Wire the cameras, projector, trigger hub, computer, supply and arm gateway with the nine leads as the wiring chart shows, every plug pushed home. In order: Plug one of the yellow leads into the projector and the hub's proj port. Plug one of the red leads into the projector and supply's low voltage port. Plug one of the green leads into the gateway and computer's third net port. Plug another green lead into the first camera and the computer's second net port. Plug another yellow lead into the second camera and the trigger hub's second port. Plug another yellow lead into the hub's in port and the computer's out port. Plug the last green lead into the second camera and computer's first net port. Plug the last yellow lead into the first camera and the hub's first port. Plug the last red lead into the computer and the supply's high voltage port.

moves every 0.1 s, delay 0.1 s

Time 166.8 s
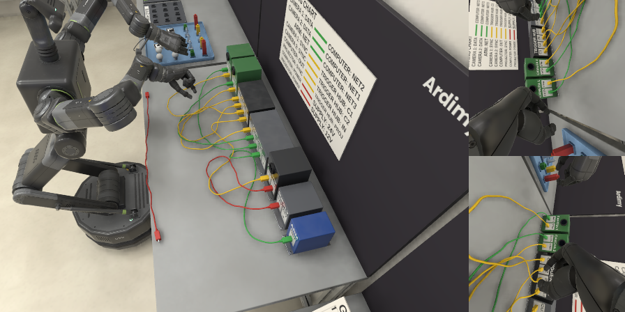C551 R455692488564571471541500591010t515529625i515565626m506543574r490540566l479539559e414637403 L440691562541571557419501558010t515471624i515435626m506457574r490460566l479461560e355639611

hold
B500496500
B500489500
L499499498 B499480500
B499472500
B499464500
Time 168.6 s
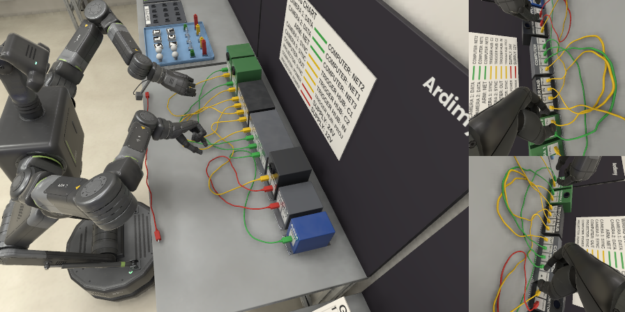C551 R470692412564571471541500591010t515529625i515565626m506543574r490540566l479539559e429637328 L454692486541571557419500558010t515471624i515435626m506457574r490460566l479461560e370639535

B498436500
B498441500
B498448500
B498455500
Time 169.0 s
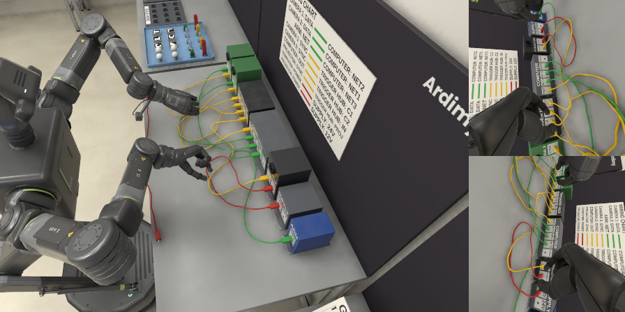C551 R475692386564571471541500591010t515529625i515565626m506543574r490540566l479539559e434637301 L459691459541571557419500558010t515471624i515435626m506457574r490460566l479461560e375639509

B499462500
B499469500
B500478500
B500487500
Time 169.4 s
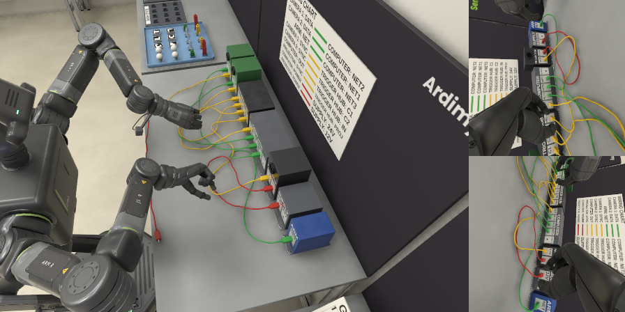C551 R479692370564571471541500591010t515529625i515565626m506543574r490540566l479539559e437637285 L463691443541571557419500558010t515471624i515435626m506457574r490460566l479461560e378639493

hold
hold
hold
hold
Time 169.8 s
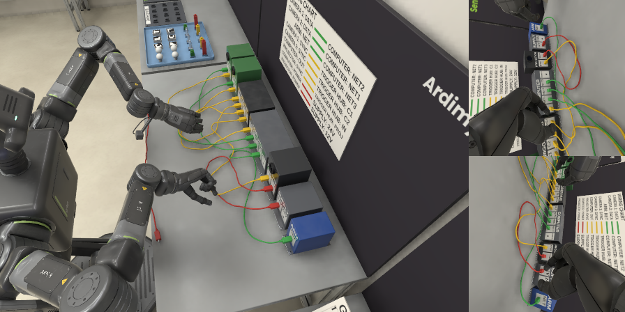C551 R479692367564571471541500591010t515529625i515565626m506543574r490540566l479539559e438637282 L463692441541571557419500558010t515471624i515435626m506457574r490460566l479461560e378639489

hold
R495500496500501500500 L492499507500499500500
R489500496500503500500 L484500518500497500500
R482501495500505500500 L474502531500495500500
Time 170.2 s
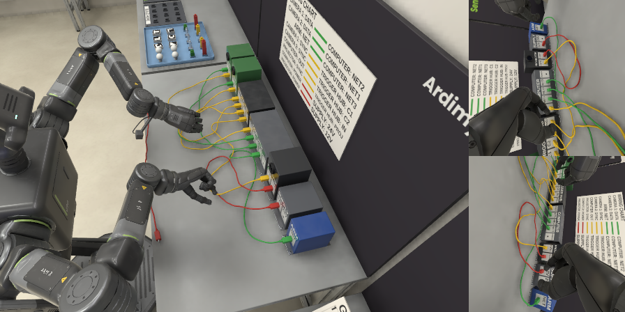C551 R479692367564571471541500591010t515529625i515565626m506543574r490540566l479539559e438637282 L463692441541571557419500558010t515471624i515435626m506457574r490460566l479461560e378639490

R478502494500506500500 L468502537500493500500
R476503492500507500500 L465503541500492500500e454521521
R475503492500508500500 L464503542500492500500e450526519
R475503492500508500500 L464504543500492500500e448535517
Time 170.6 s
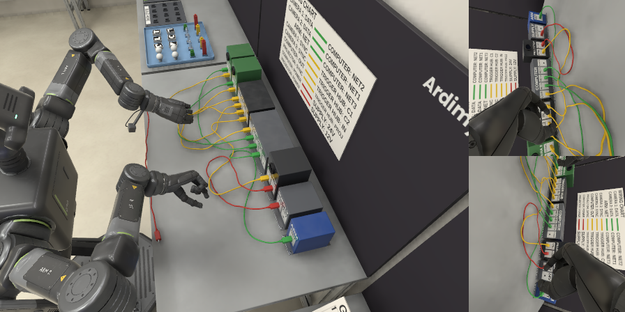C551 R472693364562571467548500588010t515529625i515565626m506543574r490540566l479539559e438636283 L452693454537571560414501552010t515471624i515435626m506457574r490460566l479461560e364646498

R475504492500508500500 L463504543500491500500e448544514
R476504492500509500500 L464504543501491500500e449543508
R476505492500509500500 L464504543501490501500
R477505493499510500500 L464504543501490501500
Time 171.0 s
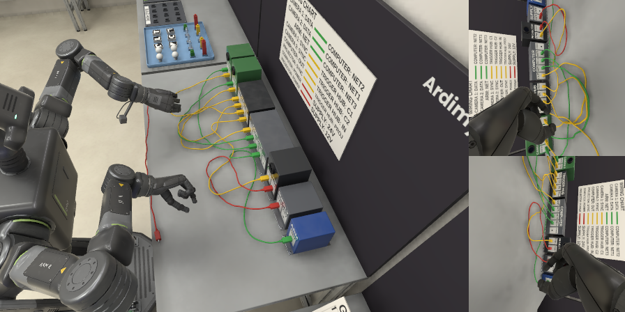C551 R462695361558571461557500582010t515529625i515565626m506543574r490540566l479539559e438633287 L438695471530571563409501542010t515471624i515435626m506457574r490460566l479461560e344661503

R477506493499510500500 L463505543500489501500
R478506494500510500500e502492525 L464506542500489500500
R478507494500511500500 L465506542501488500500
R478508494500512500500 L465507543501487500500
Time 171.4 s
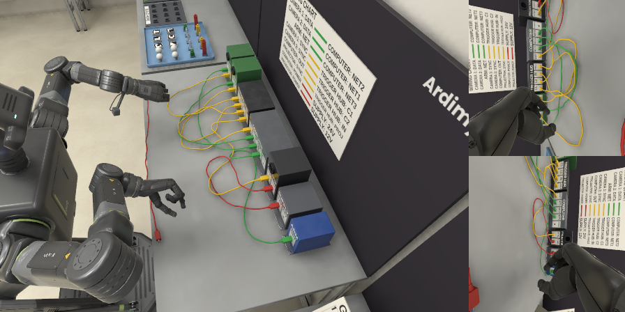C551 R453697359553571453567500575010t515529625i515565626m506543574r490540566l479539559e440631295 L424697488521571567404501529010t515471624i515435626m506457574r490460566l479461560e325678501

R477509494500513500500e500491535 L466508542501486501500e468533483
R477511492500515500500e495486538 L466510543500484501500e472529482
R477511491499517500500e491482541 L467511541501483500500e477523482
R479513490499518500500e491487540 L470513538501481500500e482516485
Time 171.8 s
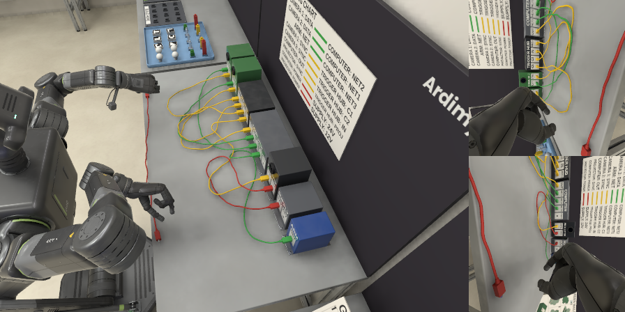C551 R444700356544571445578499562010t515529625i515565626m506543574r490540566l479539559e439628307 L410700505509571570401500512010t515471624i515435626m506457574r490460566l479461560e313691494

R481514490500519500500e494494537 L475514532501480500500e489509490
R486517491500518501500e495498533 L483515523500481500500e496503497
R491517493500516501500e494498530 L489515515500484500500
R496511496500510500500e495497519 L495510507500490501500
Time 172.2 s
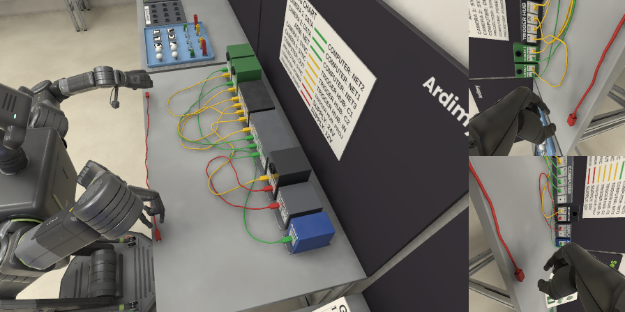C551 R436706353530571436591499542010t515529625i515565626m506543574r490540566l479539559e437624321 L400706518492571570401501487010t515471624i515435626m506457574r490460566l479461560e307695490

R499504498e497498509
L500499499501499500500
L501498498
hold
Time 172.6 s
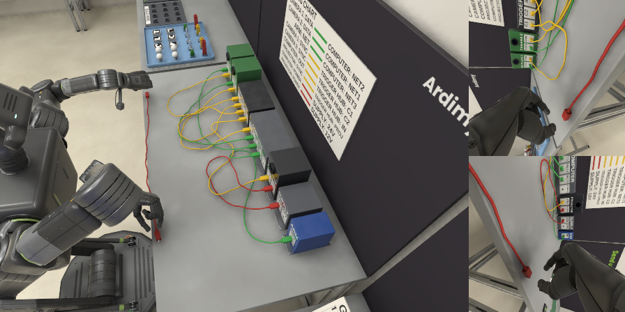C551 R435709352525571434594499534010t515529625i515565626m506543574r490540566l479539559e436624326 L398709520485571569402500478010t515471624i515435626m506457574r490460566l479461560e308695491

hold
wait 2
R502500499 L501499499
hold
hold
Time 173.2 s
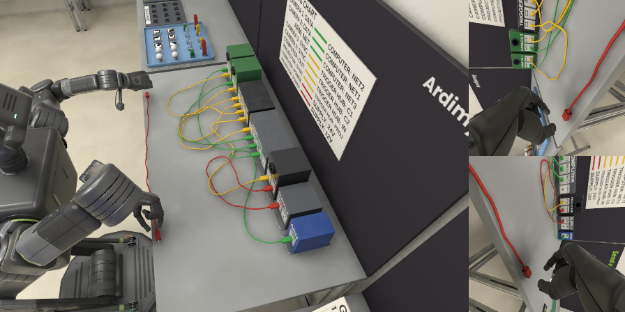C551 R435709352525571434594499534010t515529625i515565626m506543574r490540566l479539559e436624326 L398709520485570569402501478010t515471624i515435626m506457574r490460566l479461560e308695491

hold
R500508499500499501500 L501507498500501501500
R500516500 L501516497499502501500
R499523500 L501522497499503501500
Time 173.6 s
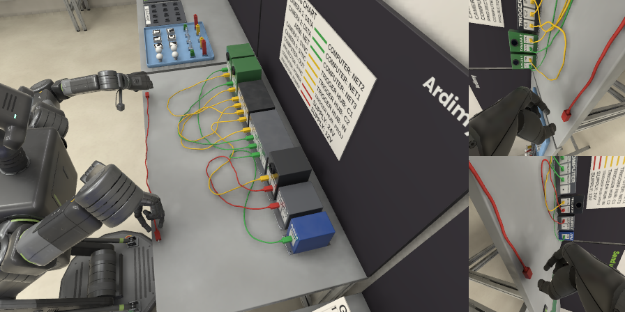C551 R435711352525571434594500535010t515529625i515565626m506543574r490540566l479539559e436624326 L398710519485570569402500479010t515471624i515435626m506457574r490460566l479461560e308694491

R500523500500499500500 L500523497e492508493
R500520499 L500519498
R500515499 L500514498
L500507499
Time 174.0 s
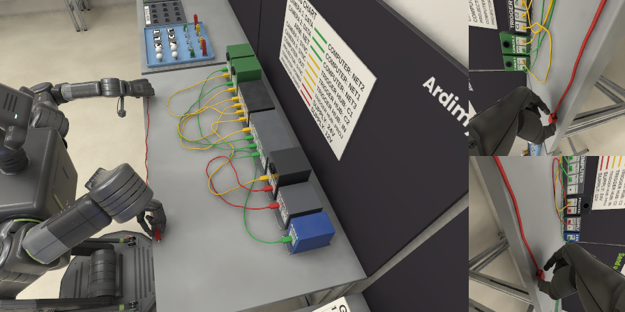C551 R435719352525571434593500536010t515529625i515565626m506543574r490540566l479539559e439630331 L398719519486571569402499481010t515471624i515435626m506457574r490460566l479461560e305696489

R500503499
hold
hold
Rt500506500i501493500 Lt500495500i501506500
hold
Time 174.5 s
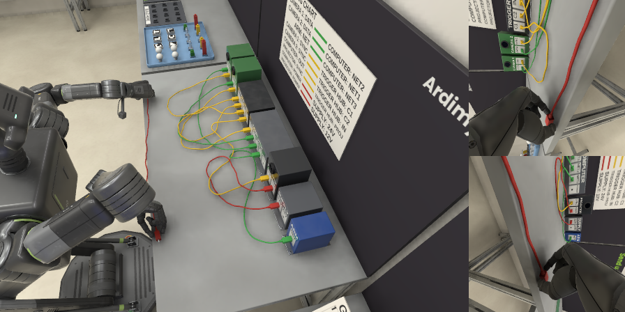C551 R435720352525571434593500536010t515529625i515565626m506543574r490540566l479539559e439632333 L398720519486571569402499481010t515471624i515435626m506457574r490460566l479461560e305696489

Rt500501500i501492500 Li501506500
Ri501492499 Lt499500500i500502499
Rt500507498i501494498 Lt500494498i501508497m500500499r500500499l500500499
Rt501515496i502489496m500500498r500501498l500501498 Lt501487496i502514495m500500497r500500497l500500497
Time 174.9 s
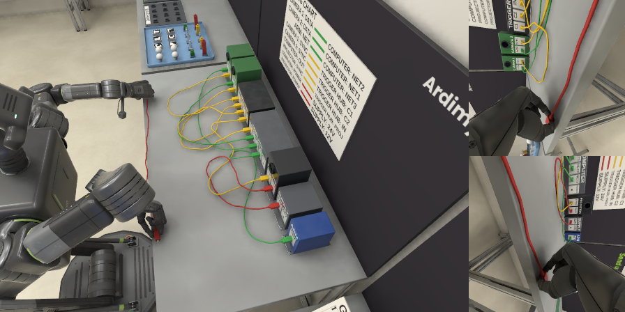C551 R435720352525571434593500536006t515530625i516558626m506543574r490540566l479539559e439632333 L398720519486571569402499481005t515468625i516440626m506457574r490460566l479461560e305696489

Rt502521493i503484493m500500497r500500497l501500497 Li502512496l501500497
Rt502518494i503485494l501500497 Lt501492498i501507498m500500497r500500497
Rt501511497i502489496m500500497r500500497l501500497 Lm500500497r500500497l501499497
Rt501510498i502490497m500500497r500500497 Lm500500497
